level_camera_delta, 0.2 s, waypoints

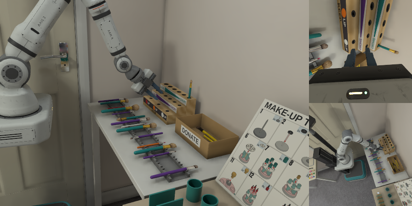R 32 389 1163, 70 68 23, 56 -72 42, 26. Camera 522, 2 35 94, 100 -4 0

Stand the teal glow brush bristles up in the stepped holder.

R478508496521522512500
